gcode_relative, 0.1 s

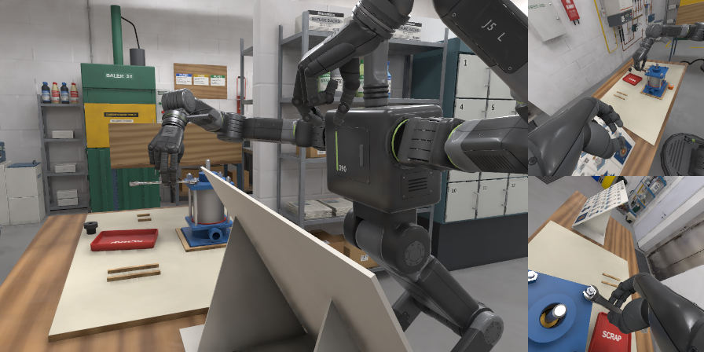R 536 -124 180, 6 -3 -100, 38 93 0, 10, tips 14 35 124, 24 59 125, 6 60 126, -10 43 55, -22 42 50. L 360 331 343, -22 -31 -93, -82 58 0, 14, tips 15 -32 125, 24 -62 125, 6 -61 125, -10 -40 66, -21 -39 59. Base. Camera 653 824 343, -36 -92 -16, -93 36 1

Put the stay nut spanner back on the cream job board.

T1 G91 G1 X-1.1 Y-2.8 Z-0.2 A0.0 B0.0 C-3.0 S0.0
T2 G91 G1 X0.0 Y0.0 Z0.0 A0.0 B0.0 C0.0 S14.7
